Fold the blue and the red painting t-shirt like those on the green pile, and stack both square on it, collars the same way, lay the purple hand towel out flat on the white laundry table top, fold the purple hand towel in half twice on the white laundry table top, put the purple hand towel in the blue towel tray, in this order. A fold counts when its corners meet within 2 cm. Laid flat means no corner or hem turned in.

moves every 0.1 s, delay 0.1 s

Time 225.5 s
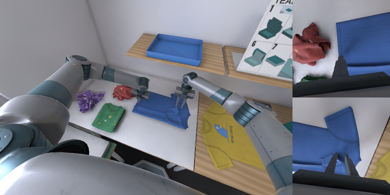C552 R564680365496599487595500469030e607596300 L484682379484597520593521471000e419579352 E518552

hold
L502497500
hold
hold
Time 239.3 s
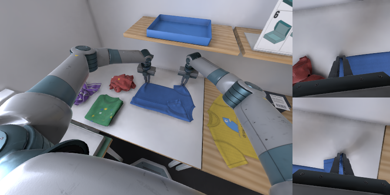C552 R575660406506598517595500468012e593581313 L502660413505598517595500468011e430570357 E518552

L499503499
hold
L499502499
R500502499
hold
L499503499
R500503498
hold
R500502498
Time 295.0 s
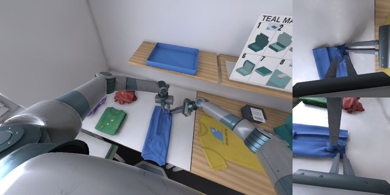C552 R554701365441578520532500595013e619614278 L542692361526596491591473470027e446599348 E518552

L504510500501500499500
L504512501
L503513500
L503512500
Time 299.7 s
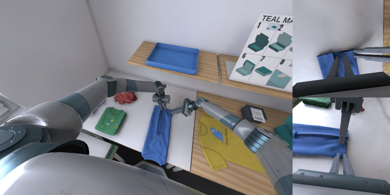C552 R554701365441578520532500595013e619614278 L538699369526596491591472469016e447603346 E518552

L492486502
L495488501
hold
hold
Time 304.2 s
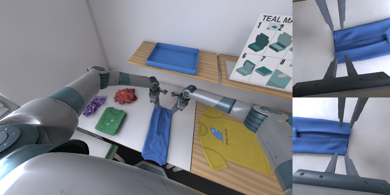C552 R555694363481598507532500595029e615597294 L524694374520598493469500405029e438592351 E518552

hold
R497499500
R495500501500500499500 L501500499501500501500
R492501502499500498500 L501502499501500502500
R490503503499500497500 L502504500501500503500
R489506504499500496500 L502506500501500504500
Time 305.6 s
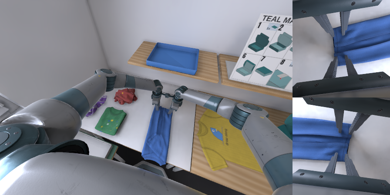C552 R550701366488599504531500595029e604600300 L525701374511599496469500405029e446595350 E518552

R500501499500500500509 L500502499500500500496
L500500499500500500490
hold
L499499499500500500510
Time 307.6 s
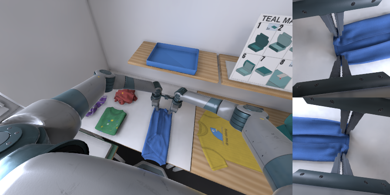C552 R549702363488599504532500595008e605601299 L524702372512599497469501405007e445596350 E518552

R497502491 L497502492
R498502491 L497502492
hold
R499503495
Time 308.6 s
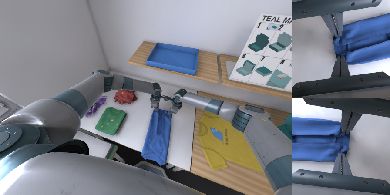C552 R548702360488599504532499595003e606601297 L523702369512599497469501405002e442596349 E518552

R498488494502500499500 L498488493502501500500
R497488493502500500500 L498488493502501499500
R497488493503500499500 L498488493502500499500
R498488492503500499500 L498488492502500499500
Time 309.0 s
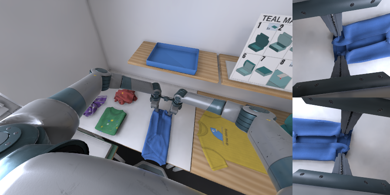C552 R547698358489599507532497595003e609600297 L523698367512599499468503405002e439594350 E518552

R497487491 L498487491503500499500
R497486490502500499500 L497487490
R496485488502500499500 L496486488503500499500
R496485487503500499500 L496485487
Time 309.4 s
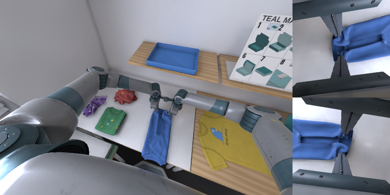C552 R546694356490599510532494595003e612598296 L522694364513599502468506405002e436592351 E518552

R496484485 L496484485503500499500
R496483484503500499500 L495483484
R496482482503500499500 L495482482503500499500
R495481481503500499500 L495481480503500499500
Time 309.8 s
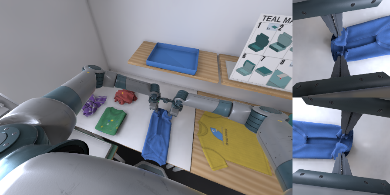C552 R545689352492599513532491594003e616597294 L521689360515599505469510406002e432590351 E518552

R494482479503500499500e509493497 L495482478504500499500e492492502
R494482477503500499500 L494482477504500499500
R494485475504500499500 L494484476504500499500
R493486473504500499500 L493486474504500499500
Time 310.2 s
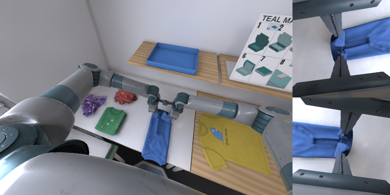C552 R543683345493598517532486594003e619594293 L519683353516598510469514406002e429588351 E518552

R492488471504499498500 L492488471504500499500
R492489469505500498500 L492489469505500498500
R491490467505500498500 L491490466505500498500
R491491465506500498500 L491491465506500498500
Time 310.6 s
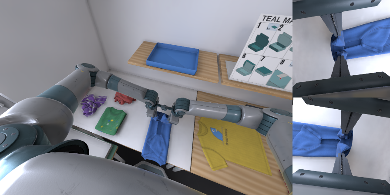C552 R541679336494597522531481593003e622595291 L516679344517597514469519407002e425588351 E518552

R490492464506500498500 L491492463506500498500
R490493462506500497500 L490494462506500498500
R490496462507500497500e495514495 L490495462507500498500
R490498462508500497500 L490498462508500497500
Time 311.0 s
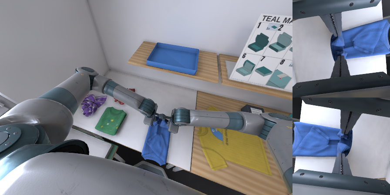C552 R538676325497596529531474591003e622599288 L513676333520596521470526408002e424593349 E518552

R490501462510500497500 L490501462510501497500
R490504461511500496500 L490505461511500497500e508532485
R490507461511500496500 L491507461512500496500e511535483
R490510462511500496500 L491509462512500496500
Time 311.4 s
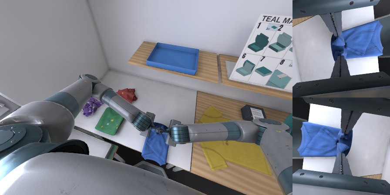C552 R535677312500592539529463588003e619606285 L510677320523592531470537412002e425602345 E518552

R491511465511500496500 L491511465511500496500
R492511468512500496500 L492511468511500496500
R493511472512500496500e478528488 L493511472512500496500
R493511475512500496500 L494510475513500496500
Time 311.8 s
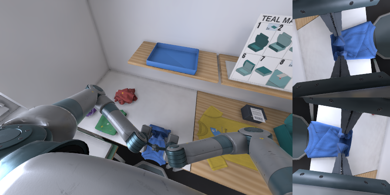C552 R532680300504586550527451583003e612618281 L507680309527586542472549417002e428614338 E518552

R494510478512500496500 L494510478513500496500e503533471
R494510480512500496500e481529479 L495510479512500496500e496534466
R495510482512500496500e486531471 L495510481512500496500e488534463
R496510483512500496500e489531465 L495510482511500496500e486531462
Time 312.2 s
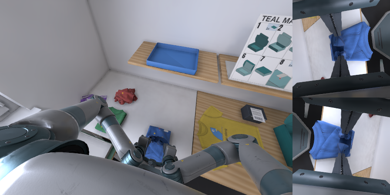C552 R530684293507578562525439575003e605627276 L505684301531578554475562425002e430626328 E518552

R497510485511500496500e491526467 L496510485511500496500e487526466
R498510486510500496500e491522471 L497510487511500496500e489521470
R498509488510500496500e492518475 L497510489510500496500e491517473
R498508490509500497500e492516477 L497509490509500497500e492515476
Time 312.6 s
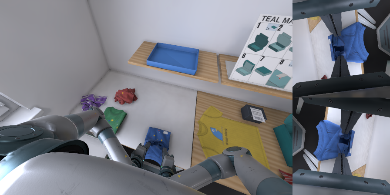C552 R529687288511569571522428566003e602636265 L504687296534569564478572434002e426635316 E518552

R497507491509500497500e493514478 L498508491508500497500e492513477
R498507492508500498500e495512479 L498507492508500497500e492512479
R498507492508500498500e496511480 L499506493508500497500e492510480
R499506493507500498500e497510480 L498506493508500498500e492509481
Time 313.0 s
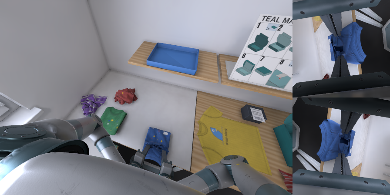C552 R528690285513561578519421559003e599641258 L504690293536561570480579441002e423640308 E518552

R499505494507500498500e497509481 L498505494507501498500e492508481
R499505494506500498500e497508481 L499505494506501498500e492507483
R499505495506499498500e498507482 L499505495506501498500e491506484
R499505496505499498500e498507483 L499505496505500498500e492506484
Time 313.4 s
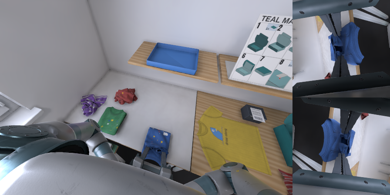C552 R528692284515555582518417552003e598645251 L503692292538554575482584448002e420643302 E518552

R499504496505500498500e499506483 L499504497505500498500e492505484
R499504496505500499500e499506483 L499504496504500498500e492505485
R500504497504500499500e499505484 L499503497504500498500e492504485
R500503497504500499500e500504484 L499503497504500499500e492504486
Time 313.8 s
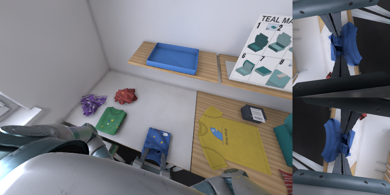C552 R528694282516549586516413547003e598647245 L503694291539549578484587453002e418645297 E518552

R500503498504500499500e500504485 L500503498504500499500e493504486
R500503497504500499500e499504485 L500503497504500499500e493503487
Re499503490 Le495502491
hold
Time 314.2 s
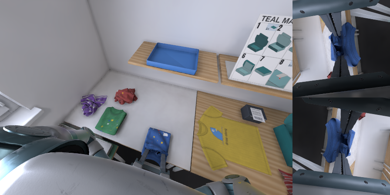C552 R528696282516545588515411543003e598648240 L503695290539545580485589457002e415647292 E518552

hold
hold
hold
hold
R499499499500500499510e500501495 L500500499500500500510e497500496
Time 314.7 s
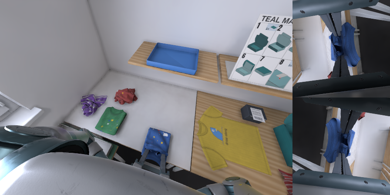C552 R528696282516544588515411542003e598649239 L503696290540544580486590458002e415647291 E518552

R499500499501500499504e501502491 L500500499501500499505e494501493
R500500498e501502487 L500500498e492502490
R500500498502500499500e501502486 L499500497502500499500e492502488
R500500497502500499500e501502485 L499499497502500499497e492502487
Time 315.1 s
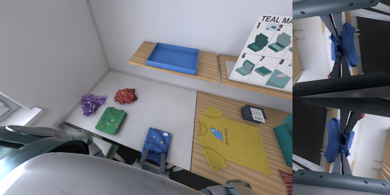C552 R528696282517544588514410542004e598649237 L503696290540543581486590458004e413647289 E518552

R499499497503500499505e500502485 L499499497503500499504e493502488
R499499496503500499500e500503485 L499499496503500499500e495502490
R498499495503499499505e499503485 L499499496503500499510e498502492
R498499494504499499500e498503484 L498498495504500499500e497502490
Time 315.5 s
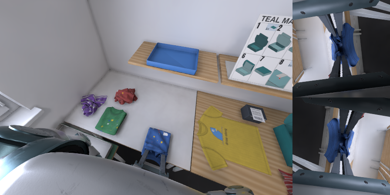C552 R527696281517541590513409539014e598650232 L503696289540541582487591461015e411648285 E518552

R498498493504500498500e497503482 L498498493504500499500e496502487
R497498491505500498500e495503481 L497498490505500498500
R496498488505500498503e494504480 L496499488505500498500
R496499486505500499500e494504479 L495499486505500498500e498504485
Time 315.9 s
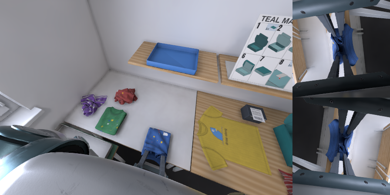C552 R527696279518536591511407535017e597651226 L502696287541536584489593466014e410649281 E518552

R495499484505500499500e493504479 L495499485505500498503e496504481
R495499484505500498500e492503482 L495500484505500498500e494503478
R495500485505500498500 L495500484505500499500e495503478
R496500490 L496500488e496502484
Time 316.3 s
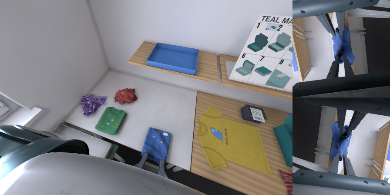C552 R525695274518531593509405529017e594652219 L500696282541530586491595471017e409650275 E518552

hold
hold
hold
hold
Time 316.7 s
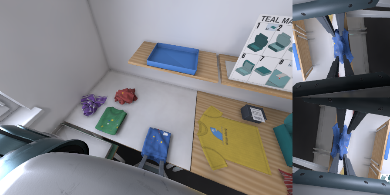C552 R524695272519528594508404527017e593653218 L500696280541528586491596473017e408650271 E518552

R500499499
R500499499500500500503 L500499500500500499503
R500499500e501499496 L500500500
R500500501e502499493 L500500501500500500500
R500500503499500501500e502499490 L500501502
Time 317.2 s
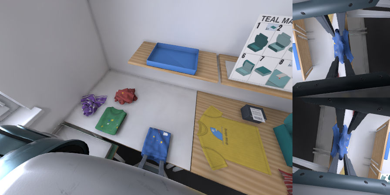C552 R524695272519529594508404527020e593653217 L500696280542528586491596473020e408650271 E518552

R500499503e503499490 L500501503499500501500
R500499505499500501500e504499490 L500501504498500500500
R501499506e504498491 L501501505498500500500
R502500507e504498492 L502501506
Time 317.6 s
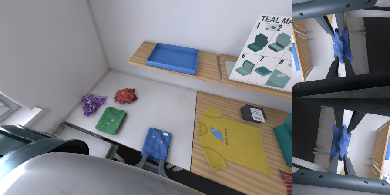C552 R524695274518530594509405529020e593653214 L500696281541529586491596472020e408650272 E518552

R503500508e504498493 L502501507
R503500509 L502501507
R503500509 L503500508
R503500509 L503500508
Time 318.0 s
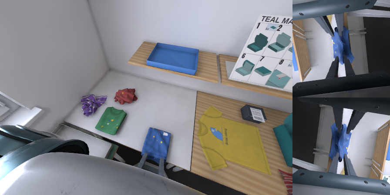C552 R525696276518530594510405529020e594652212 L500697284541530586491595471020e408650274 E518552

R503500509 L503500507
R503501507 L502500506
R502501506 L502499505
R502501504 L502499504
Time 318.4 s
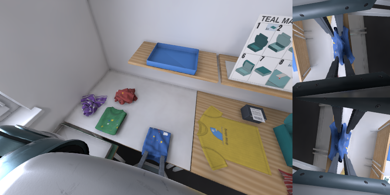C552 R526696279518530594510405529020e595652213 L501697286541530586491595471020e408650275 E518552

R501500503
L501500501
hold
R500500500
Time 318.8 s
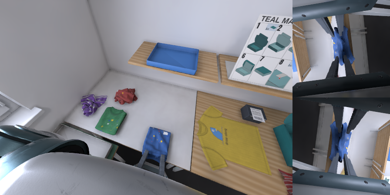C552 R527696281518530594509405529020e595652214 L502697287541530586491595471020e408649276 E518552

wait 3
R501500501499500500492 L500499501500500500491
R501500503499500501480 L500500502500500501479
R502501505 L501501504
R502502505 L501502504
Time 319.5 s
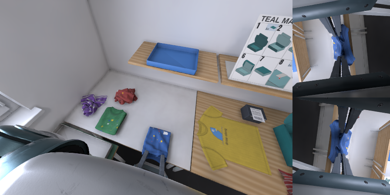C552 R527696281518531593510405529003e596652214 L502697288541530586491595471002e408649276 E518552

R501502504
hold
hold
hold
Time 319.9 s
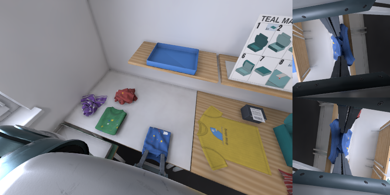C552 R527697283518531593510405530003e596652215 L502698289541531586490595471002e408649276 E518552

R500498499499500500500 L500499499499500500500
L500498499
R500497499498500500500 L500498499498500500500
R500497499 L500497499498500501500
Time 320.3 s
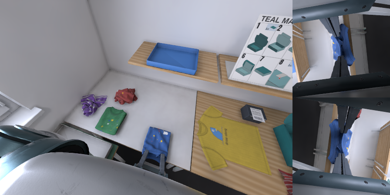C552 R527697283518532593511405531003e596652215 L502697289541531586490595470002e408649277 E518552

R500496499498500500500 L500497499498500501500
R500496498497500501500 L500497499497500501500
R500496497497500501500 L499497498497500501500
R499497496496500501500 L499497497496500501500
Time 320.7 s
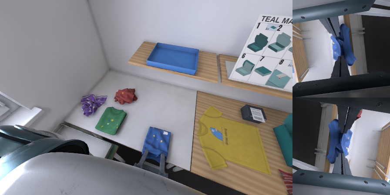C552 R527696283518535592511406533003e597652214 L502697289541534585489594467002e408649277 E518552

R498497495496500501500 L499497496496500501500
R498497495495500502500 L499497496495500501500
R498498494495500502500 L498498495495500502500
R498499493495500502500 L498498494495500502500e498498504
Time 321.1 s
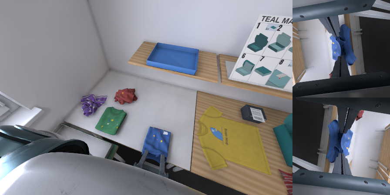C552 R527695281517540590513408538003e598651214 L502696288540539583488592462002e406648277 E518552

R497499492495500501500 L498499493495500502500
R497500491495500501500 L498499493495500501500
R497500491496500501500e501500499 L498500493496500501500
R498500490 L498500493497500501500
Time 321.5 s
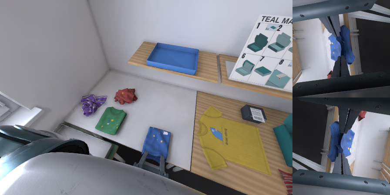C552 R526695279516545588514411544003e598651212 L501696286540545580486589457002e406648278 E518552

R498501490 L498500492
R497502489 L498501491
R497502490 L498501491
R497502491 L498501491
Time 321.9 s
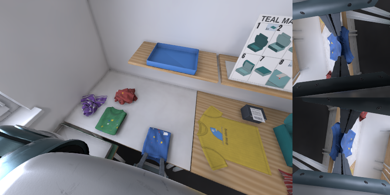C552 R525696276516547587514412545003e598651211 L500696283539547579485588455002e405648277 E518552

R498501493 L498501493
R498501494 L498501494
hold
hold
